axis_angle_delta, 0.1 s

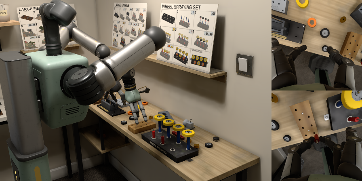R 447 27 102, 12 -5 -99, -26 -96 2, 9, tips 0 -14 144, 23 84 142, 0 12 146, -23 82 143. L 475 229 119, 33 6 -94, 15 -99 -1, 58, tips 0 38 145, 23 -102 130, 0 -37 147, -23 -102 129. Base. Camera -371 -1229 718, 52 80 -31, 83 -56 -5

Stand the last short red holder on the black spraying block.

right position: 0.0 -4.3 1.9; rotation: -0.07 0.99 -0.09 0.1; gripper: 0.0; thumb: 0.0 0.8 -0.3; index: 0.0 -0.2 0.1; middle: 0.0 -1.3 -0.5; ring: 0.0 -0.5 0.2
left position: -1.1 -3.2 -3.4; rotation: 0.14 -0.84 0.52 7.6; gripper: 6.0; thumb: 0.0 0.1 0.0; index: 0.0 -0.1 -0.1; middle: 0.0 -0.1 0.0; ring: 0.0 0.0 0.0
base: 0.0 0.0 0.0
